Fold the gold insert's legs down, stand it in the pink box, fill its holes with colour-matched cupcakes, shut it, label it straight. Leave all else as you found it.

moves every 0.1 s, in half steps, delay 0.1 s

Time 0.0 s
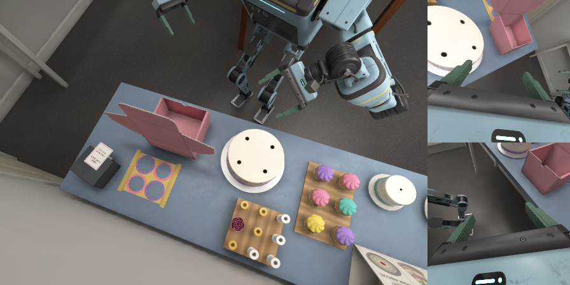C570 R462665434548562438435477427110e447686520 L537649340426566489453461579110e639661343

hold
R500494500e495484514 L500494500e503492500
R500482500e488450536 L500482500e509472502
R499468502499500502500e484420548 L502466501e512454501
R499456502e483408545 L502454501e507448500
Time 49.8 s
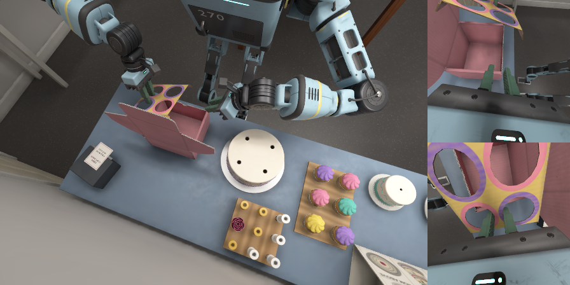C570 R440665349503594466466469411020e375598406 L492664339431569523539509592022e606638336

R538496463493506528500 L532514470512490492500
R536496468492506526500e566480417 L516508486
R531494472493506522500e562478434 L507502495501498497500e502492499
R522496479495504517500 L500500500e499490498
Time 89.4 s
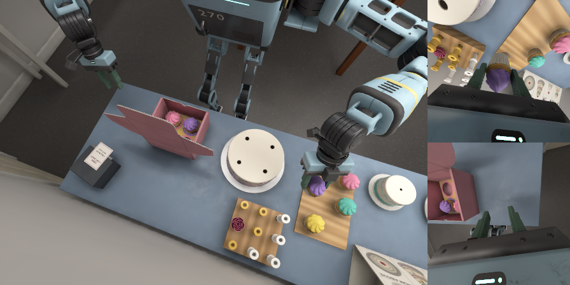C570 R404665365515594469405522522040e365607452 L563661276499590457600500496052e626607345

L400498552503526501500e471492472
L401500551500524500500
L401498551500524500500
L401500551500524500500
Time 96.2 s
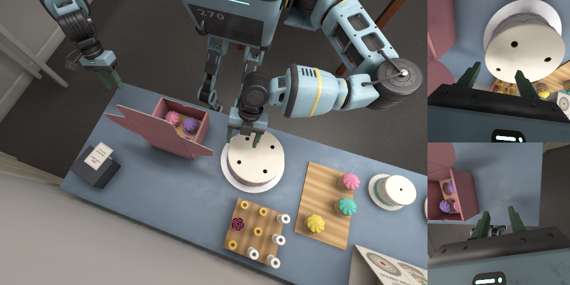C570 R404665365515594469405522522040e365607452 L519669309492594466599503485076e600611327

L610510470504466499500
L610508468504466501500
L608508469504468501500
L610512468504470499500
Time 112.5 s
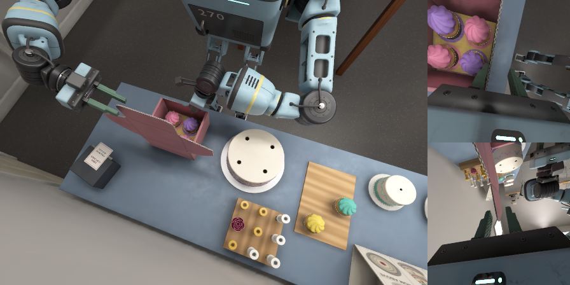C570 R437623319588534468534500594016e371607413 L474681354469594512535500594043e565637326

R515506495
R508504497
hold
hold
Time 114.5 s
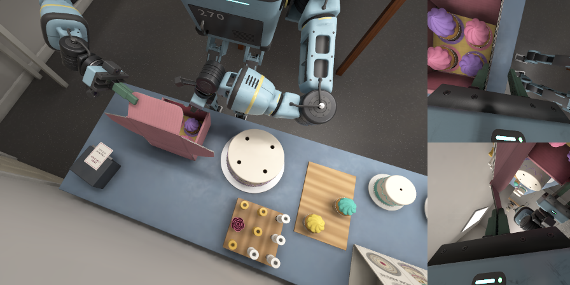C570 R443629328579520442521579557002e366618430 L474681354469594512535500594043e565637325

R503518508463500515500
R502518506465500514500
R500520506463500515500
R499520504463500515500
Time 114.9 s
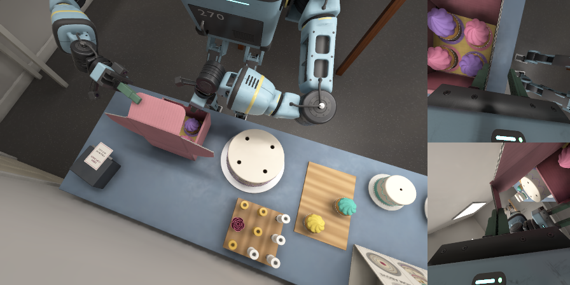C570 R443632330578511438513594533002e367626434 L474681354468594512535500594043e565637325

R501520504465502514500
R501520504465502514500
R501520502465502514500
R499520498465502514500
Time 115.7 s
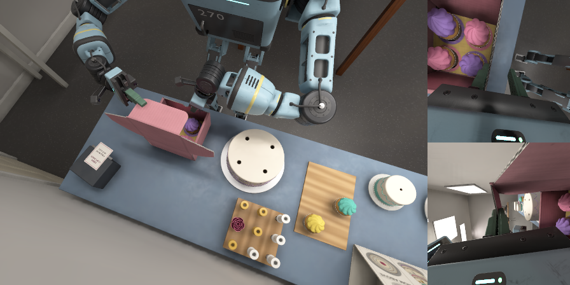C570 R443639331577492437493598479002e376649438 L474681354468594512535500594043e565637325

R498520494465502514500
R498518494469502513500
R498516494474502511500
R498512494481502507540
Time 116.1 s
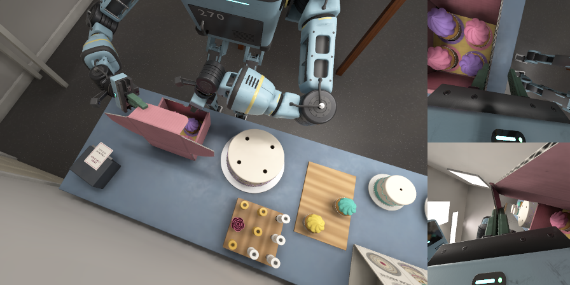C570 R443643330578484440485589457002e382658438 L474681354468594512535500594043e565637325

R499508496492502503540
R499502498500502500540
R503498501508502499540
R501496502513502495531 L500498500
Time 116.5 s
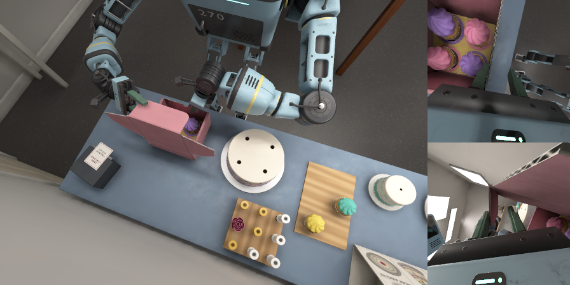C570 R443643329578484439484588456053e383659438 L474681354469594512535500594043e565637325

R498494505515500495500 L499488498
R491494510517500494500 L501476496
R479498520513500495500 L502460487501500502500
R468500528508500497500 L508446476
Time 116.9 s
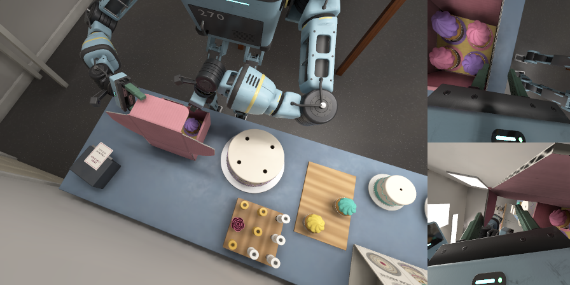C570 R441642332577488438488593466070e379655441 L474676353468594512535500594043e565635325

R461500533503496503500e480472534 L516434461501498502500
R458498532497494510472 L525426449
R461494522493490517500 L530420441501500504500
R469490513492486524500 L533418438
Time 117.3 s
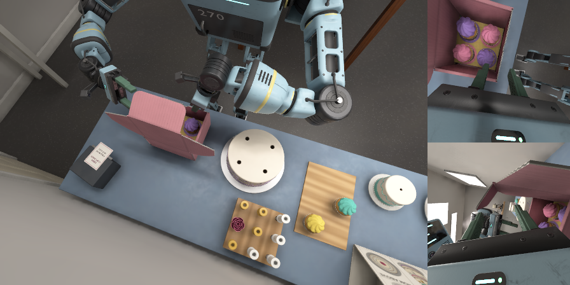C570 R432642338580492441483592465053e375649446 L479661343466593512534500594043e572627322

R475486507490482531500 L534418435503500503500e540452494
R477486506488480532500 L534420433503500503500
R475484507488482532500 L532426427501500504500
R477484506490482531500 L528434422502500506500
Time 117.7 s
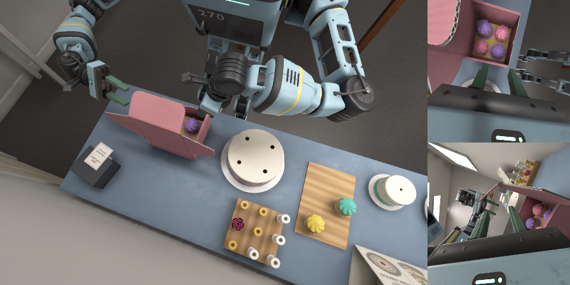C570 R427639340587507452468583454042e372642442 L487643328463592514535500594043e580617322

R478486503490482531500 L523444416503500508500
R477488502490482531500 L516458407503500508500
R480492498490482531500 L509482410503500508500
R482492496488480534500 L501504417503498509500
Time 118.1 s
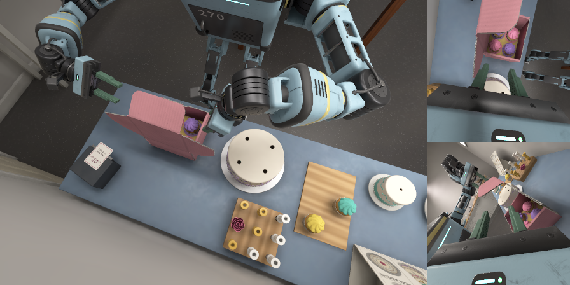C570 R422637340589525463457570443042e370637436 L490634310458589516535500594043e582614322

R485496495488480534500 L494524434503498508500
R487498492488482532500 L490532453502500506500
R488500491490482531500 L493526473
R487500492490482533500 L495512487499500503500
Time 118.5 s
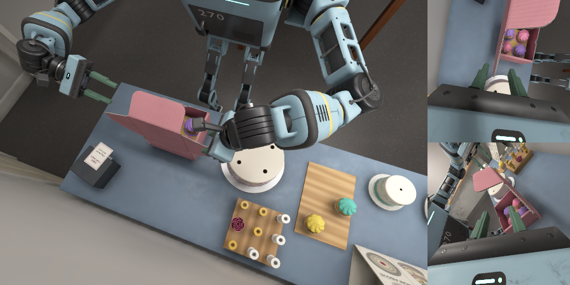C570 R419636338586543472451553431042e370633428 L489639299454587518535499594043e579617321

R486498490488482532500
R486498490488482532500
R486498490488482532500 L500500500
R486500490490482533500
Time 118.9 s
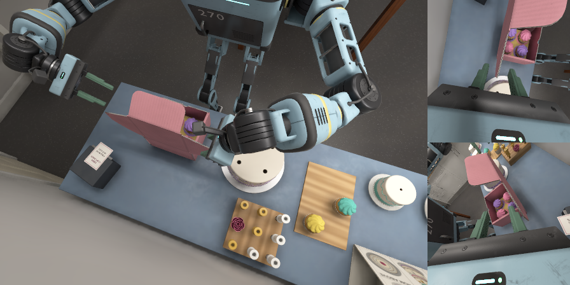C570 R416636336576561478451534420042e371629420 L489640298453587517535500594043e579618321

R487504488490482533500
R488508485488482532500
R490512482488482532500
R489516481490482533500
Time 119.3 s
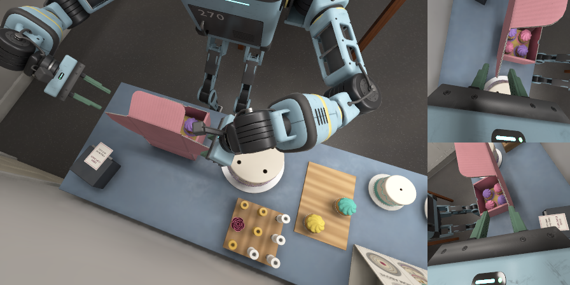C570 R413638333563576482456516412042e373626414 L489640298453587517535500594043e580618321

R493516479490482531500
R494514483490486527500
R496510489494490519500
R495506493496494512500
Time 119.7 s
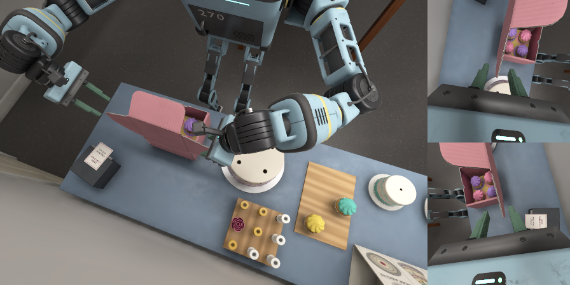C570 R412640330550585483463503407042e374624410 L489640298453587517535500594043e580618321

hold
R499500498
R500500500500500500500
hold
R502500499
R503500497 L501500497 B500499500
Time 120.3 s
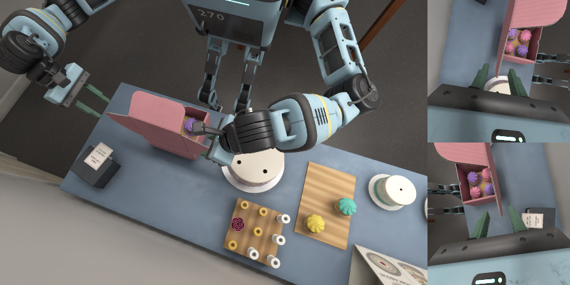C570 R411641329547587483465500406042e374623409 L489640298453587517535500594043e580618321

R504500492 L504500492 B498497500
R504500488 L504500488 B496496500
R506500487 L506500487 B494494500
R509500484 L509500484 B493493500
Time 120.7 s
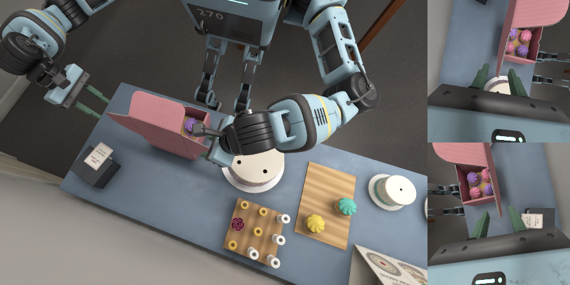C570 R411641328547587483465500406042e375623408 L489640298453587517535500594043e578617323

R510500480 L512500479 B492492500
R510500475 L510500475 B491491500
R512500473 L512500473 B489490501
R513500472 L512498473 B489489501
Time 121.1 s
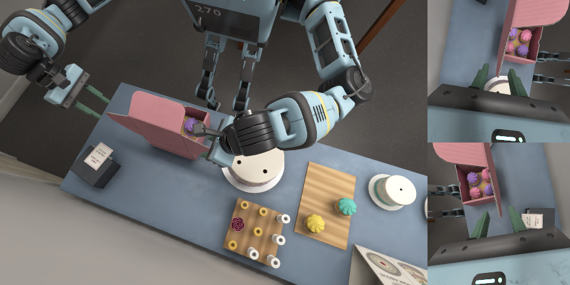C570 R411641328547587483465500406042e375623408 L489640298453587517535500594043e576617328

R514500474 L514498472 B489488500
R514500472 L514500472 B489489500
R512502473 L514502472 B489489500
R514500474 L514500474 B490490501
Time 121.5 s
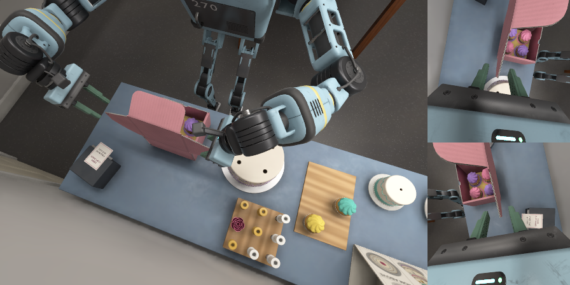C570 R411641328547587483466500406042e376622409 L489640298453587517535500594043e572616334

R513498476 L513500476 B491490500
R509500478 L509500478 B491491500
R508502480 L508502480 B492493500
R505500485 L507500485 B494495500
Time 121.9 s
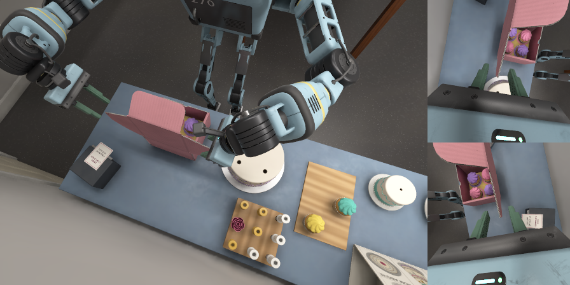C570 R411641328547587483466500406042e376621409 L489640298453587517535500594043e569615338

R509498489 L507500489 B496496500
R506500492 L504500492 B498497500
hold
L499500498
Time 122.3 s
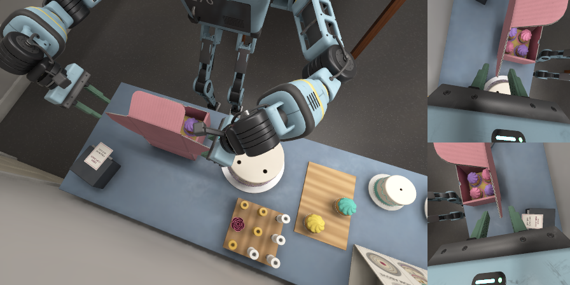C570 R411641328547587483465500406042e377620409 L489640298453587517535500594043e568615340

hold
hold
hold
hold
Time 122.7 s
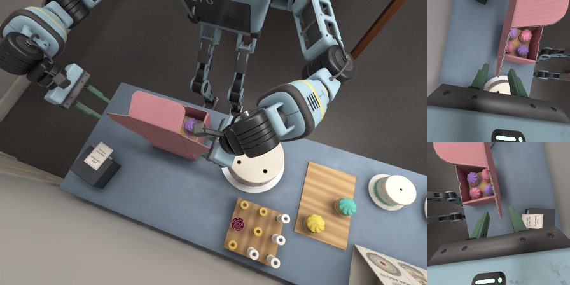C570 R411641328547587483465500406042e377620409 L489640298453587517535500594043e567615340

R502502499 L498502501
R504506499 L498506501
R508514497 L495514504
R511522496500502500500 L489522506
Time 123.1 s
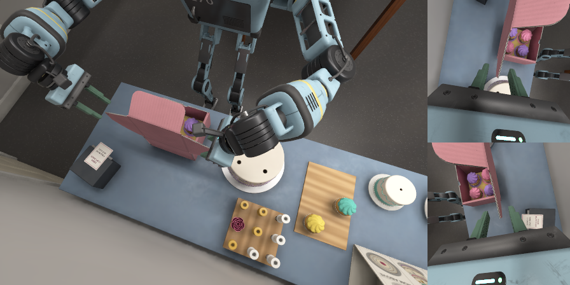C570 R412642328547587483465500406042e377621409 L489641298453587517535500594043e567615340

R515528495 L485528505
R517532494500500500460 L483532506500502500460
R515530495500500500460 L486530507500502500460
R513524495500500500463 L489524504500500500465
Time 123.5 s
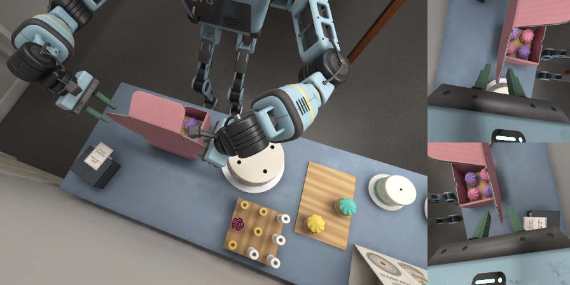C570 R415648327547587483465500406022e378624409 L485648299453587518535500594021e566619340

R508514497 L492514503
R504508499 L496508501
L496506501
hold
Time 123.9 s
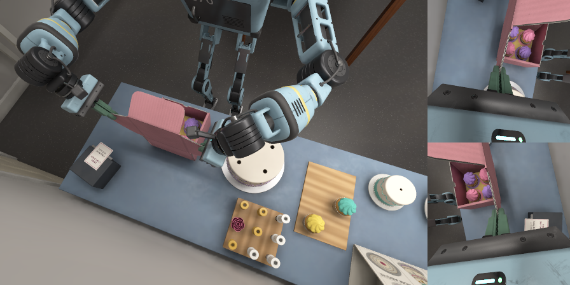C570 R416650327547587482465500406002e378625409 L485649300453587517535500594002e566619341

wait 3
R504506501500504500500 L497506503500496500500
R506506504498510501500 L498506507500490500500
R508506510498518501500 L498506513498480501500
R511506513496526501500 L500508517497472503500
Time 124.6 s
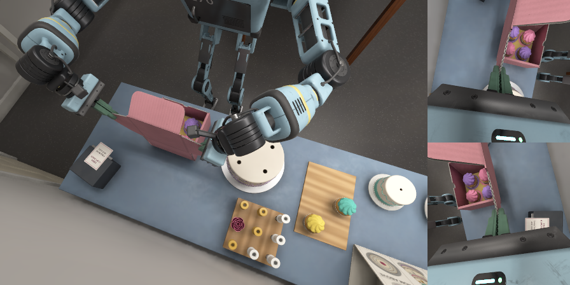C570 R417650328546587479460499409002e376626412 L485649301452587515530501595002e569620341

R514506516496532501500 L499508522497468503500
R515506518496536501500 L498508526497464503500
R517508517496538499500 L497508527497462503500
R519508517496538499500 L497508527497462503500
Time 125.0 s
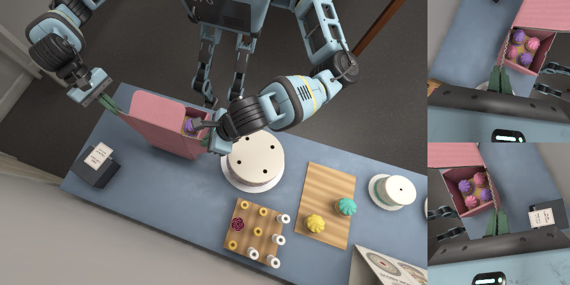C570 R419650332538586466439496421002e371629419 L486649305449586499505504600002e579622343

R519508517496538499500 L495508527498464505500
R520508514497538499500 L495508527498464505500
R519508512497538499500 L492508526498464505500
R521508512497538499500 L490508527498464505500
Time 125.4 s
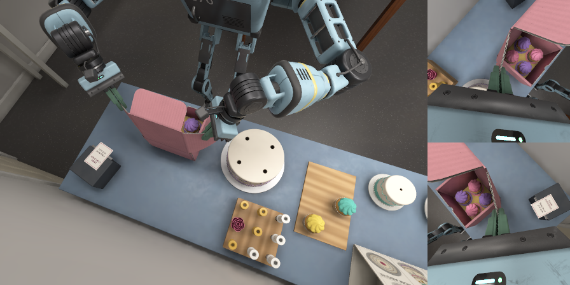C570 R422651335528584453419494442002e369631424 L486650310449584482477507597002e584623345

R521508512497538499500 L490508525498464505500
R521508512497538499500 L490508525498464507500
R523508511497538499500 L487508524498464507500
R522508509497538499500 L486508522498464507500
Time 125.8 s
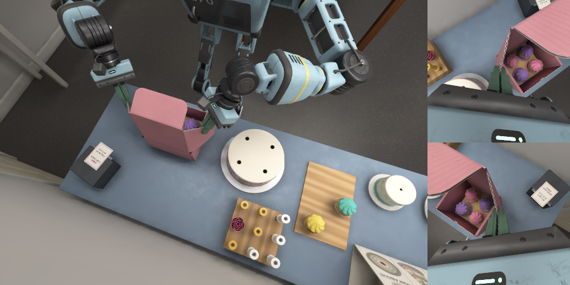C570 R427651338514581443406493467002e371633423 L485650315453582466451507587002e583625345

R523508507497536499500 L484508522498464507500
R523510507497536499500 L484508520498464507500e470508493
R523510505499536496500 L483508519498466507500
R522510503499536496500 L483508519498466507500
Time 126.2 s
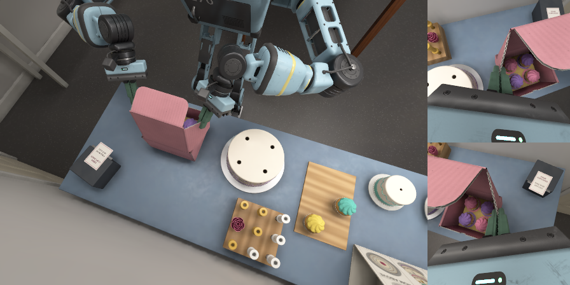C570 R431652340499578437400494495002e375637418 L482651319461579453428506569002e577627344

R522510503497536497500 L483508517498466507500
R522510501497538497500e535504460 L481508517497464510500
R521508499497538497500e530488458 L480506515499464509500
R521508499497534497500e529480460 L482506515497466510500e453500493
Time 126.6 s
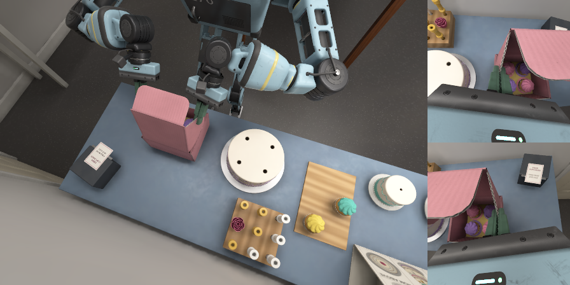C570 R436653340484575436403498523002e382638410 L479653323471576442412502546002e567631343

R518512502493528498500e521482469 L486510513493474509500e468486494
R515516507490522501500e514484478 L491514516489480510500e479484495
R511520513485514505500e505486490 L498518518482490510500e492488496
R508524516480506509500e497488497 L503524520476496510500e501490497
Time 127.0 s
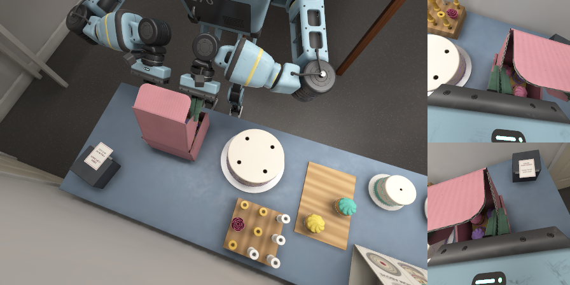C570 R439655341473570434408502540002e385635406 L477654325478571433405499530002e562629342

R508528518477500512500e493482498 L505528521474502511500e506492498
R508528518477498512500e497450484 L505528521474504509500e501486497
R508524516481498511500e505406465 L504526518477504508500e483446489
R508522512484498510500e525382451 L502524518482504508500e456400484
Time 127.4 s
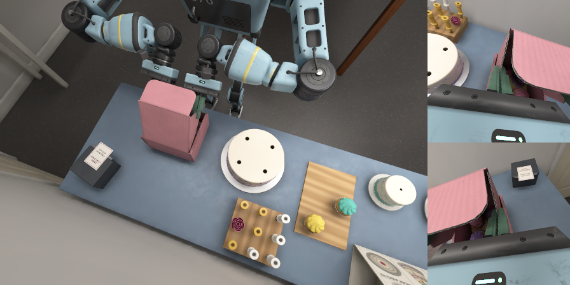C570 R441661346468552421409505541002e384625403 L478660330474553419404497529002e561623341

R506520511484498510500e547380446 L503522516483504506500e433378489
R506518511487498511500e561396449 L503522514484504503500e417388499
R503514508489498510518e562424459 L505518509486504503500e422414508
R501508502494498506500e538456476 L506512504e455450509
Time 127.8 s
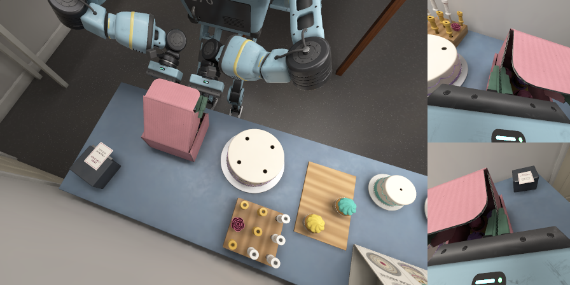C570 R442665348465540415408505540004e395605393 L479664332471540413405496530002e546601340

R498502501e514480493 L504504501498500501500e482482504
R503498508506500500500
R506494517510500499500
R512486528515500495500
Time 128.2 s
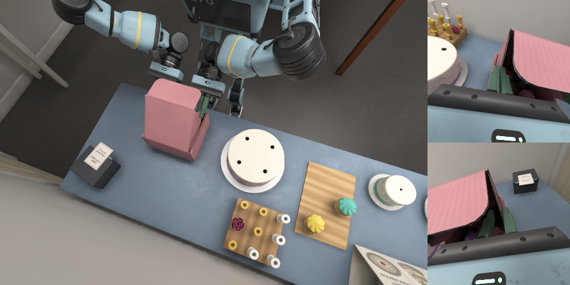C570 R442665349465540415408503539020e396602392 L479665333470537412405497531002e544599341

R519482536523498492480
R533478539525492491500
R549476536525486493500e507468502 L500502500
R564472531524480496500
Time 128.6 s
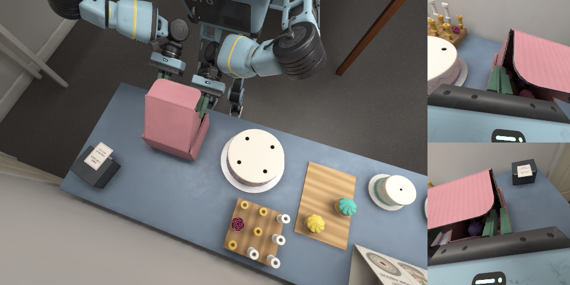C570 R447661357471554421407502536000e395596394 L479665333470537412405497531002e544599341

R575470527520474497500
R576468522518470498500 L502502499
R565458517518470498500e508458506 Le504502499
R543444508518472496500e489448523
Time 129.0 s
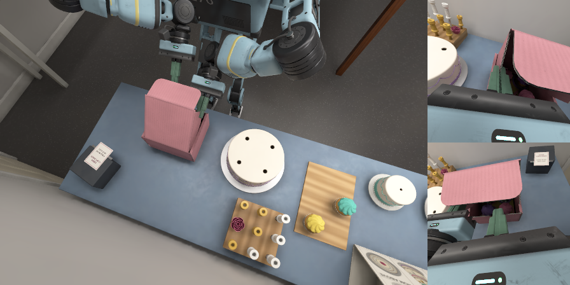C570 R463654363487566426401499517000e399589393 L479665333470537412405497531002e544599341

R518434496514474497500
R485438480510480499500
R462458471508486499500
R453484463506492498500
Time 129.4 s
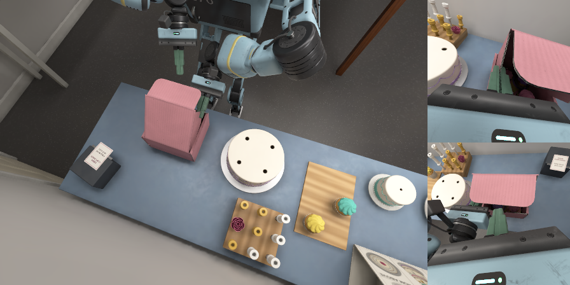C570 R464642361499573432400499500000e388581403 L480665333470537412405497531002e544599341

R455510463
R465524472e474518517
R480526484
R491518493
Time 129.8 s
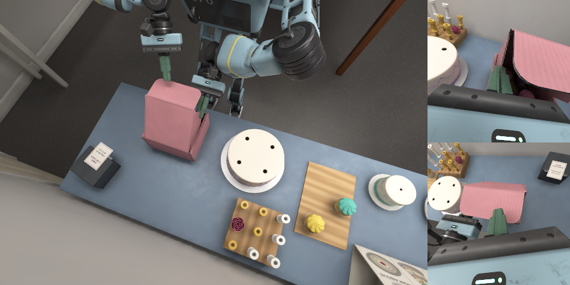C570 R456644355502574433400500498000e382585407 L479665333470537412405497531002e543599341

R497512497
hold
hold
hold
